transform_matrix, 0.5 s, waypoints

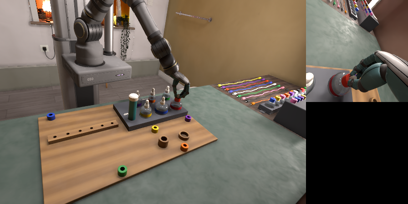R 494 232 838, 1 1 -100, 71 70 1, 6, tips 12 28 105, 18 46 104, 4 47 104. Base. Camera 919 -292 1177, -64 57 -51, 60 79 13
matrix: -0.699 0.715 0.010 0.494 0.715 0.699 0.010 0.232 0.000 0.015 -1.000 0.838; gripper: 0.006; thumb: 0.012 0.028 0.105; index: 0.018 0.046 0.104; middle: 0.004 0.047 0.104
base: 0.000 0.000 0.000

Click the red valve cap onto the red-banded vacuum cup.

matrix: -0.702 0.713 -0.003 0.492 0.713 0.702 -0.003 0.231 0.000 -0.005 -1.000 0.838; gripper: 0.000; thumb: 0.013 0.039 0.101; index: 0.017 0.041 0.103
